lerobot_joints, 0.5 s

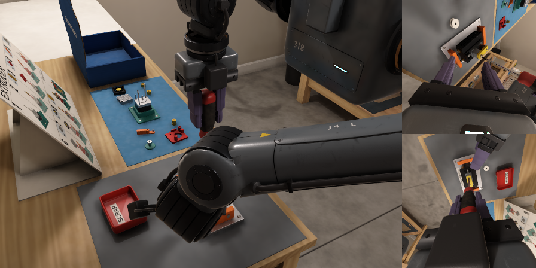R joints 130 0 -106 94 -71 39 98, 410 62 242, -1 1 -100, 100 -5 -1, 30. L joints 109 41 -124 96 -44 53 -56, 454 132 111, -39 -59 -71, -38 -59 71, 60. Torso joints 523. Base. Camera 657 525 595, -36 -71 -60, -89 45 0
{"right_j1.pos": 129.7, "right_j2.pos": 0.3, "right_j3.pos": -105.6, "right_j4.pos": 94.4, "right_j5.pos": -70.7, "right_j6.pos": 38.8, "right_j7.pos": 98.0, "right_grip.pos": 32, "left_j1.pos": 109.3, "left_j2.pos": 40.9, "left_j3.pos": -123.9, "left_j4.pos": 95.7, "left_j5.pos": -44.1, "left_j6.pos": 53.3, "left_j7.pos": -56.2, "left_grip.pos": 64, "t1.pos": 522.6, "forward.pos": 0.0, "left.pos": 0.0, "turn_left.pos": 0.0}

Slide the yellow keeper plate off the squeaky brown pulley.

{"right_j1.pos": 130.1, "right_j2.pos": 0.2, "right_j3.pos": -107.1, "right_j4.pos": 95.6, "right_j5.pos": -68.6, "right_j6.pos": 38.3, "right_j7.pos": 87.3, "right_grip.pos": 0, "left_j1.pos": 109.3, "left_j2.pos": 40.9, "left_j3.pos": -123.9, "left_j4.pos": 95.8, "left_j5.pos": -44.0, "left_j6.pos": 53.3, "left_j7.pos": -56.2, "left_grip.pos": 64, "t1.pos": 522.6, "forward.pos": 0.0, "left.pos": 0.0, "turn_left.pos": 0.0}
